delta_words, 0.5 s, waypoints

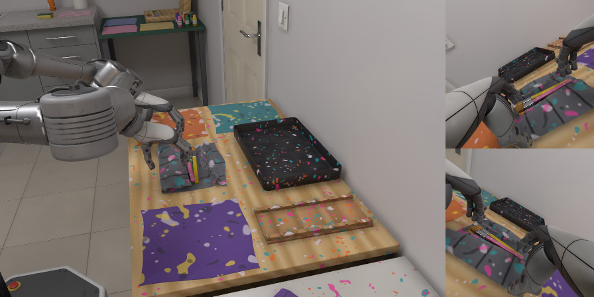R -175 549 914, 5 99 15, 97 -8 22, 71, tips 12 8 134, 25 95 135, 7 95 135, -11 95 132. L -202 550 1063, 11 99 -12, -97 8 -21, 73, tips 11 -7 134, 25 -95 135, 7 -95 136, -11 -96 131. Base. Camera 1427, -2 49 87, 100 4 0

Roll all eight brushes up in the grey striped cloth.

R right 16 down 22 away 2 tipnear 4 tipleft 4 close 17t501507500i500490500m500490500r500489500 L right 6 down 22 away 2 tipaway 2 ccw 1 tipleft 5 close 22t501488500i500511500m500512500r500511500 B499500500
